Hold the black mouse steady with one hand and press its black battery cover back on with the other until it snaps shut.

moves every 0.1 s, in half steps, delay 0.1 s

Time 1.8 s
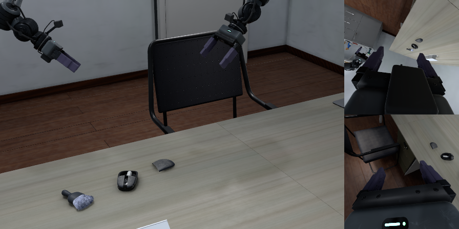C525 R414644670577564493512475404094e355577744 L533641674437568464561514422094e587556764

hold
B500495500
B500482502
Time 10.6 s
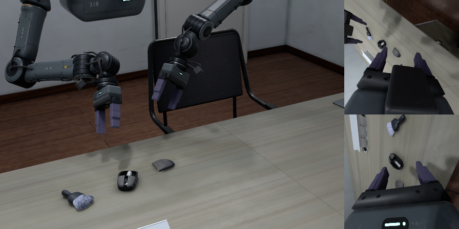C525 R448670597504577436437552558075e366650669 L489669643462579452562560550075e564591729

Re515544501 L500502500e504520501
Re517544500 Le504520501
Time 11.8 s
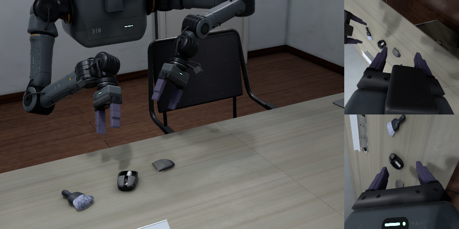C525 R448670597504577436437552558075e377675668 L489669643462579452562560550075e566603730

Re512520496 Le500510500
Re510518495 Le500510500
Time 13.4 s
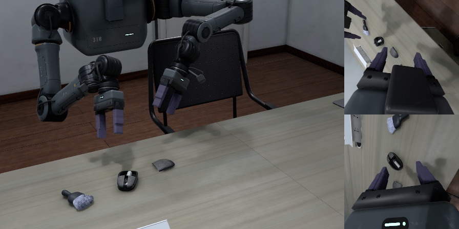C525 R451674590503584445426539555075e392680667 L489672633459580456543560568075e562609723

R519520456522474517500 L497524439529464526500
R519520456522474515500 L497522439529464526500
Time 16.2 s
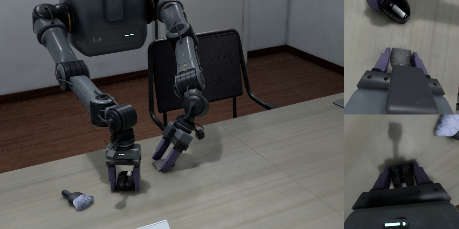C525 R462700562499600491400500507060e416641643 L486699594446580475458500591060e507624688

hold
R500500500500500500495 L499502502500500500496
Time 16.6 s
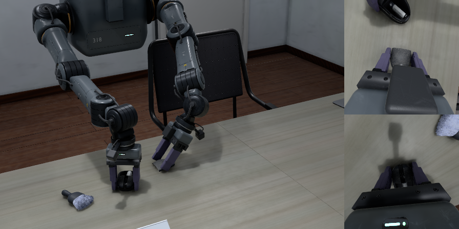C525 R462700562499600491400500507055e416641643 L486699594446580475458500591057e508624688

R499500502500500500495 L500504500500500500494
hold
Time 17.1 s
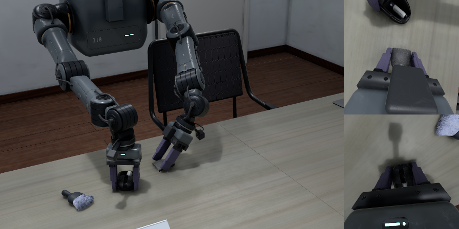C525 R462700562499600491400500507053e416641643 L486699594445580475458500591054e507624688

L496464500501496498500
L490446492501486498500
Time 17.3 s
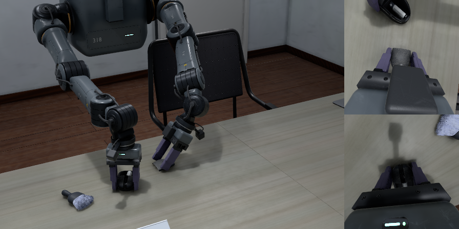C525 R462700562499600491400500507053e416641643 L486697594446580474457500590054e510621688

L483440483501474496500
L471458474500462494500
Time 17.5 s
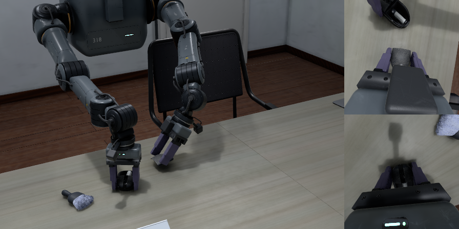C525 R462700562499600491400500507053e416641643 L485691593449581471451500587054e514618689

L462482469498452495500
L459496468494446498500
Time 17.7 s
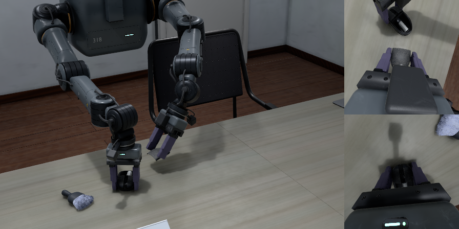C525 R463700562499600491400500507053e416641643 L481687589456582463437502578054e517619690

L459498466491446501500
L462498465488446504500e497524501
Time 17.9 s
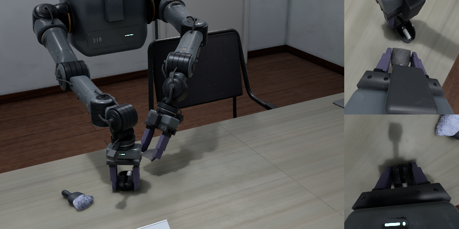C525 R462700562499600491400500507053e416641643 L478687587463582456426503567054e518621690

L460498464485446505500
L459500466485448507500
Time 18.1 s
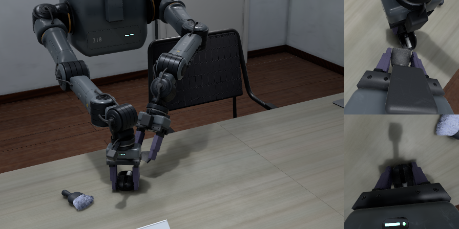C525 R462700562499600491400500507053e416641643 L472687582475578443411505546054e517625690

L461500468481452510500
L466508470481460510500
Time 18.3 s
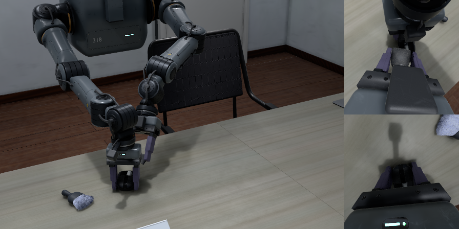C525 R462700562499600491400500507053e416641643 L468687578484574434404504527054e513628690

R500500500 L474518471486470510500
L485526477492482505500
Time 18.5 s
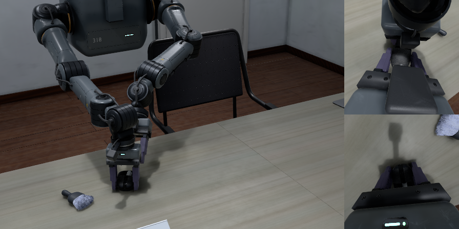C525 R462700562499600491400500507053e416641643 L464688575491569428401501513054e509631689

L494528487
L500518494
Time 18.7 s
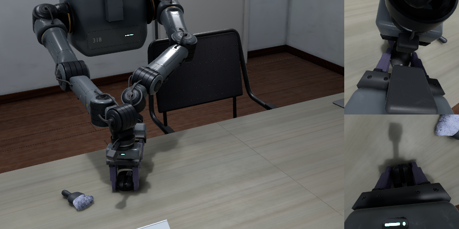C525 R462700562499600491400500507053e416641643 L463691573494567426400500508055e505633689

hold
hold
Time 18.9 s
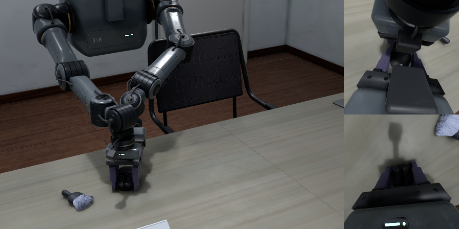C525 R462700562499600491400500507053e416641643 L463692572494567426400500508056e505633689

hold
L502504501
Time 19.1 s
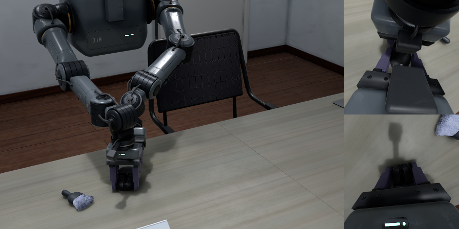C525 R462700562499600491400500507053e416641643 L463692572494567426400500508056e505633689

L502508501500500500513
L502508501
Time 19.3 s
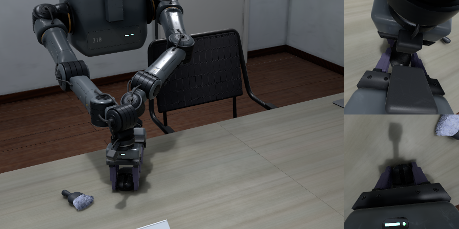C525 R462700562499600491400500507053e416641643 L463693572494567426400500508056e505634689

hold
hold
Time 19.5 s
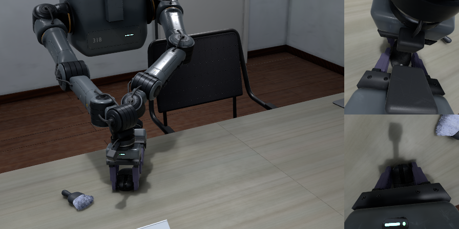C525 R462700562499600491400500507053e416641643 L463694572494567426400500508069e505634689

L499496502
L499478508
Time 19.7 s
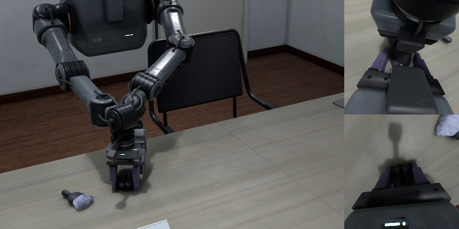C525 R462700562499600491400500507053e416641643 L463693573494567426400500508069e505634689

L498462512e523480500
L499472508
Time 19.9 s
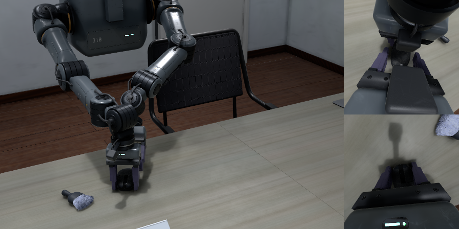C525 R462700562499600491400500507053e416641643 L463689574494567426400500508069e508632690

hold
L500500500
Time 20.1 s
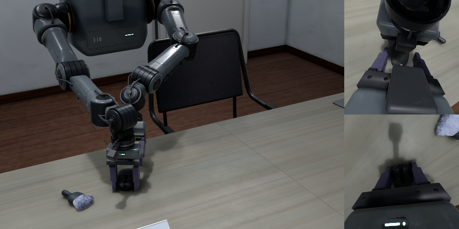C525 R462700562499600491400500507053e416641643 L463688574494567426400500508069e509631690

L500500500500500500460
L500500500500500500460
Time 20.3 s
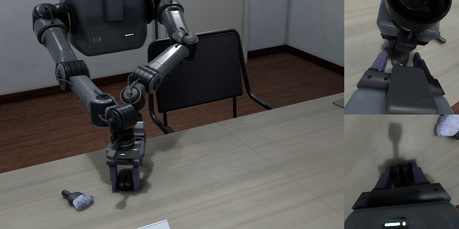C525 R462700562499600491400500507053e416641643 L463688574494567426400500508069e509631690

L500500500500500500460
hold
L500500500500500500460
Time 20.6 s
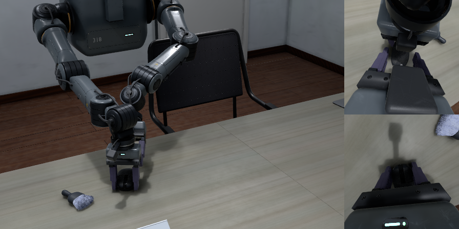C525 R462700562499600491400500507053e416641643 L463688574494567426400500508062e509631690

L500500500500500500460
L500500500500500500467
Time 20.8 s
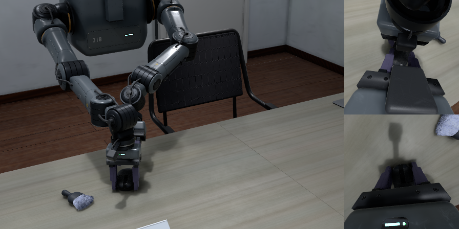C525 R462700562499600491400500507053e416641643 L463688574494567426400500508033e509631690

hold
hold
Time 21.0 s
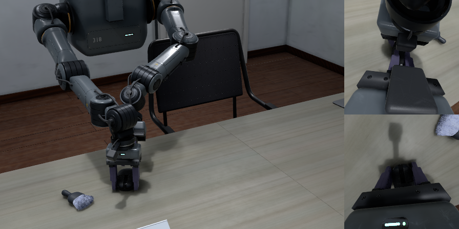C525 R462700562499600491400500507053e416641643 L463688574494567426400500508009e509631690

hold
hold
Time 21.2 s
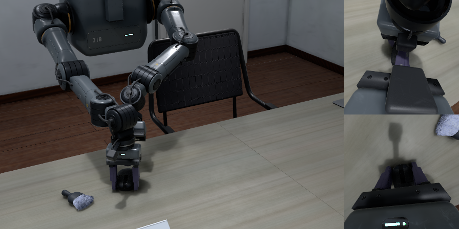C525 R462700562499600491400500507053e416641643 L463688574494567426400500508000e509631690

hold
L500510500
L499518502
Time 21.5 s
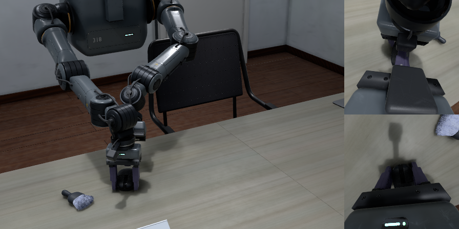C525 R462700562499600491400500507053e416641643 L463689574494567426400500508000e508632690

L499520504
L500518504
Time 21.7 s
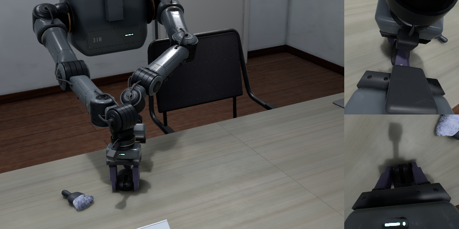C525 R462700562499600491400500507053e416641643 L463690575494567426400500508000e508633690

L502522505
L502528507
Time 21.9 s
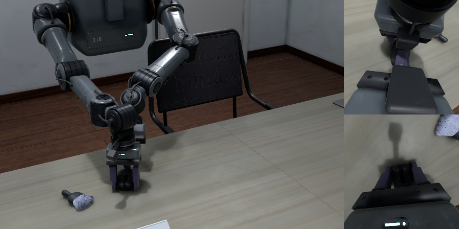C525 R462700562499600491400500507053e416641643 L463691575494566425400500508000e509633690

hold
L502524507
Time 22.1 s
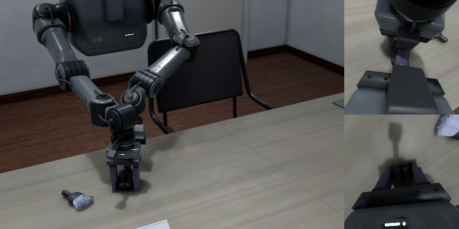C525 R462700562499600491400500507053e416641643 L463691575494565425400500508000e509634690

R500500500500500500500 L500514504
L501502503
